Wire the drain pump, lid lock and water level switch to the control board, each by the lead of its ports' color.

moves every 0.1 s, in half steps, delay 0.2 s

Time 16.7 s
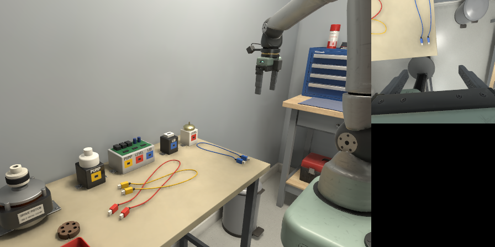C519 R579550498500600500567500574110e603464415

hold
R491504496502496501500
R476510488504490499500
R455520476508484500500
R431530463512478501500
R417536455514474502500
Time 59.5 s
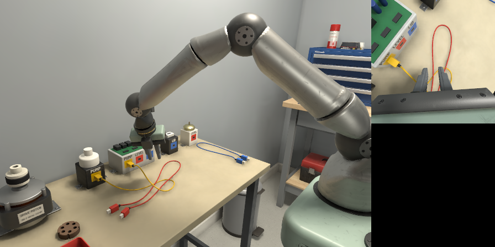C519 R478604459518592535598485489022e538498415

R597502546494568490500
R597502546492568492500
R597502546490568491500
R595504548489568493500
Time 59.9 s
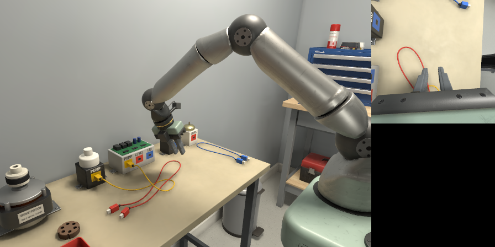C519 R500604470540590515578476442022e540498424

R595506548489568495500
R597506548488568497500
R595508548488568497500
R593510547488566499500
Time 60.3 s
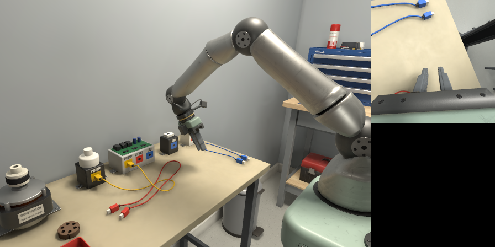C519 R521605480545588485537467413022e546499437

R595512548487566501500
R595512548489568503500e566510573
R593516549489568503500
R589520546490564506500
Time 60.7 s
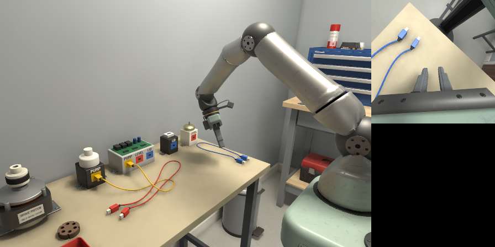C519 R543607491529585456489458410022e556502452

R580524542492556506500
R564524533495542505500
R540524521498522501500
R518520509
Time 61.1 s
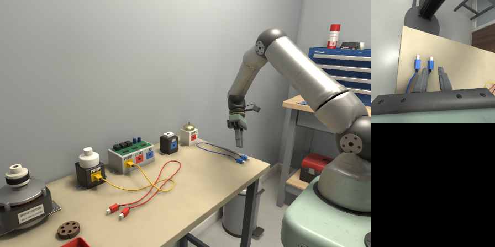C519 R562611501501582442450450429022e571505466

R505510503500500500500
hold
R500500500
hold
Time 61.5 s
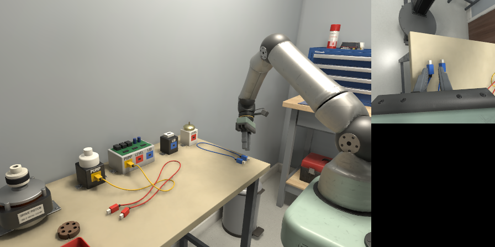C519 R568615504494581441444449435022e574509470

R500506500
R501522496
R501532496
R501530496
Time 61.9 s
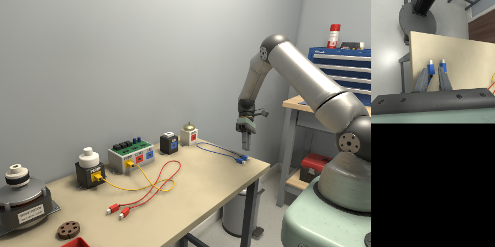C519 R568616504494581441444449435022e574509470

R501522498
R500514500
R498508499
R495506495
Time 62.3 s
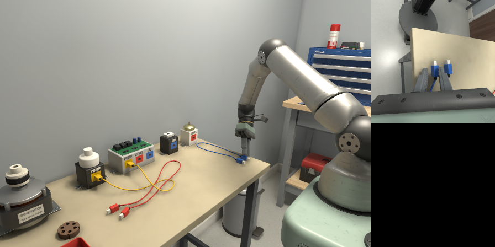C519 R568622504495581441444449435022e574512472

R492504490
R491504487
R490506489503500497500
R494504492510500492500
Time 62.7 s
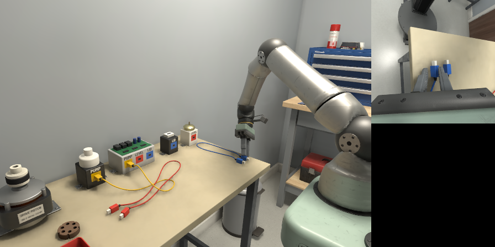C519 R567622502494581441444449435022e573512472

R497504495518500486500
R497504497522500481500
R497504497524500479497
R497504497526500478509
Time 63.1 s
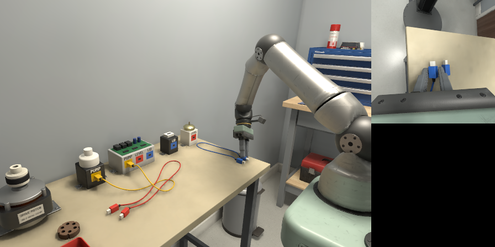C519 R566623501501586449441459431022e570509468

R499504498527500476500
R499506498527500476497
R500508500525500477509
R498510499519500484497
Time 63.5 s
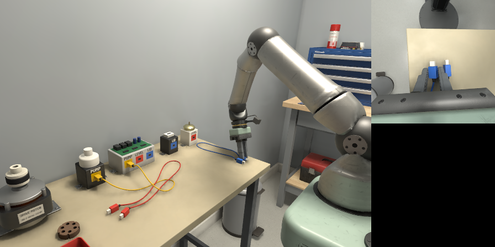C519 R565624500516593467436484425022e561504458

R498508499511500490496
R500506500
hold
hold
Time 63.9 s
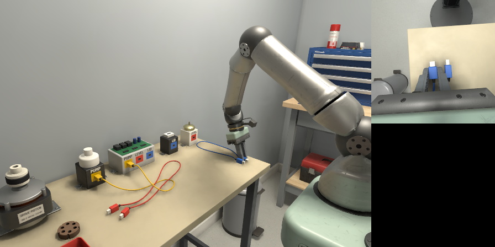C519 R565625500526594478435501424018e553504451

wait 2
R501494498500500500491
R499480498500498500491
R485462496500486500491
R467452491500472500500
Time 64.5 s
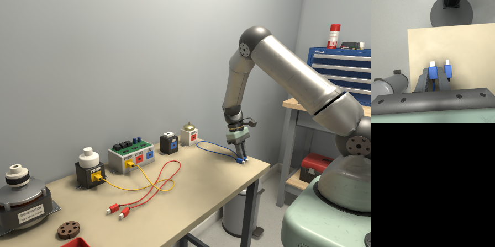C519 R565625500526594478435500424017e553504451

R450456485500450500500
R439466482500432500500
R433474480500424500500e494472453
R431480480500422500500
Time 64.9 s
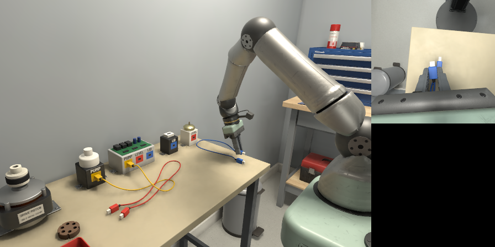C519 R558616498530594485453501412017e552497443

R431484480500420500500
R427486479500422500500
R427490479500422500500
R428492481500422500500
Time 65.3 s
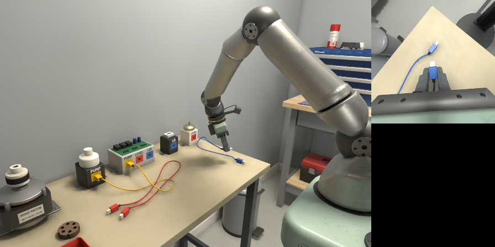C519 R543611494533594505512501401017e551492433

R428494481500422500500
R426494481498422501500
R426496481498420499500
R426500483500422500500
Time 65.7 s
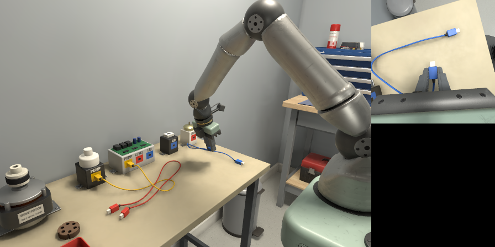C519 R527609489525594523566500425017e550489425

R426500483499422502500
R428500483499422502500
R428504483500420500500
R425506485500420500500e513506537
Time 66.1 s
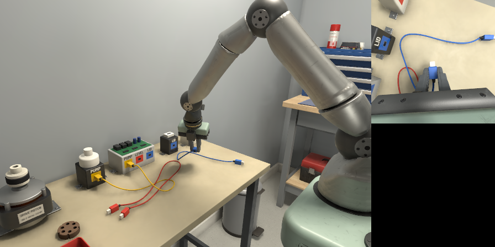C519 R510608485508594532597500477017e551487424

R425508486498422499500
R427510487498424499500
R426514489500428500500
R430518492499440502500
